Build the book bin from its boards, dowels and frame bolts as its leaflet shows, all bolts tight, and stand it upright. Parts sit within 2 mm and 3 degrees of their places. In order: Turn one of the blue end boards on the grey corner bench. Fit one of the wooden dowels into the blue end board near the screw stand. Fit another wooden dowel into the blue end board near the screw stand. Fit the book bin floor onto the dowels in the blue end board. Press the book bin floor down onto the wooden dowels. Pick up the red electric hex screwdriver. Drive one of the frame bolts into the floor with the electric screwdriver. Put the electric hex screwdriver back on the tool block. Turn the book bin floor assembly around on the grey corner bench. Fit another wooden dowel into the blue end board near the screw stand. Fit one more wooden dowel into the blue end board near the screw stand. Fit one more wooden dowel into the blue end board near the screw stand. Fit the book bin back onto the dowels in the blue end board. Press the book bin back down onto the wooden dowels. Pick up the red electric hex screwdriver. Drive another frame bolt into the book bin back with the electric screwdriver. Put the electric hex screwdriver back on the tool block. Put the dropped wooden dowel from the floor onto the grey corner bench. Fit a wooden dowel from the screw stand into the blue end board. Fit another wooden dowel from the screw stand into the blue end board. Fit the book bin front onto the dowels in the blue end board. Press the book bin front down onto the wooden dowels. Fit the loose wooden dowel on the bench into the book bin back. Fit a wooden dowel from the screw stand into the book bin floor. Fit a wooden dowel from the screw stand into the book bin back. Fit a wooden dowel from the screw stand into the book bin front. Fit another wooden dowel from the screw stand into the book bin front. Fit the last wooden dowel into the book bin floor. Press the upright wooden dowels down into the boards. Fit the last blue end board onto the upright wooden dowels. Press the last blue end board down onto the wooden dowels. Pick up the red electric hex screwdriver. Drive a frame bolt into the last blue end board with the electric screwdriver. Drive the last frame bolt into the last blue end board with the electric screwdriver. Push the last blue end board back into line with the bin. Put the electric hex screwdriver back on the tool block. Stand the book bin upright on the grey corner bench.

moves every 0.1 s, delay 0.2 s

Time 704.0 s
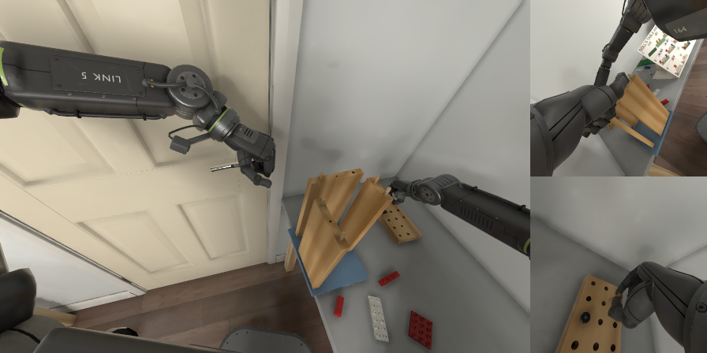C547 R616644356500600500512500599000t515529590i516546592m505537554r491534548l482534544e620571264 L500574317519598494406520528000t561428558i517465553m504466553r492469549l482469546e407519295

R497496498
R488481494500495500500
R478464488500489499500i501495498r500501500
R471452483499484499500
R469448479498483499500e511477484
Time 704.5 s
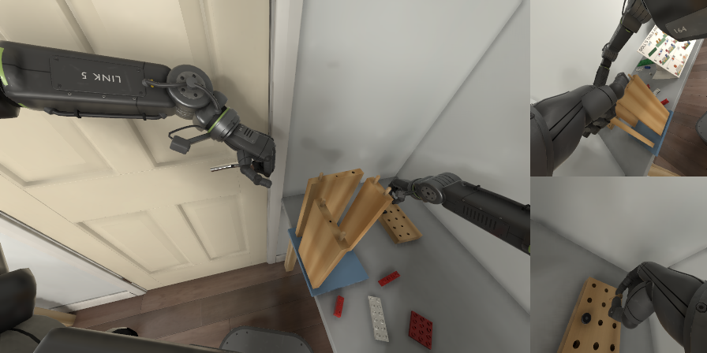C547 R614640355500600500509500600000t515529590i516545592m505537554r492535548l482534544e621570263 L500574317519598494406520528000t561428558i517465553m504466553r492469549l482469546e406519295

R470447477497482500500t501503499
R471447475496482500500i501496497m500500501
R473446475496482500500
R476445475495482499500
R479443478494483500500
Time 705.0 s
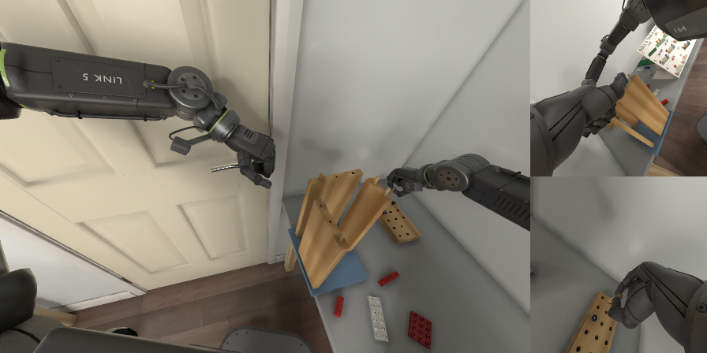C547 R602619346502600498483503599000t515529590i516545592m505537554r492536548l482534544e626561255 L500574317519598494406520528000t561428558i517465553m504466553r492469549l482469546e407519295

R480441482494484501500
R481439488495486502500
R480439494495488502500e496483513 Le501501501
R477440500496492502500e493482520
R472443503497497501500e491480523
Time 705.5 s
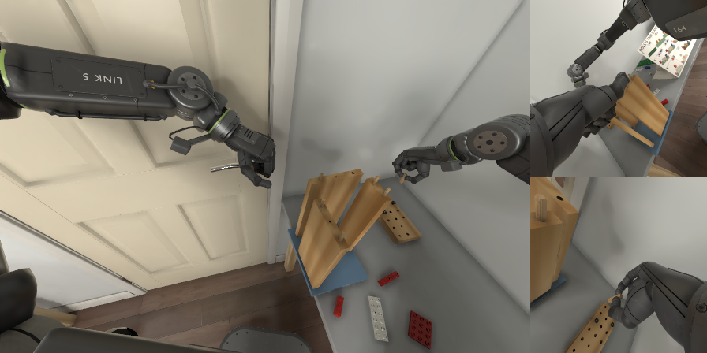C547 R594594339503600492461509592000t515529590i516545592m505537554r492536548l482534544e628555251 L500574317519598494406520528000t561428558i517465553m504466553r492469549l482469546e407519295

R462453504499502500500e489479525
R452465503501507499500e488478524
R444482498504509498500e488483522
R440495492506509499500e490490518
R440506484508506501500e493498513
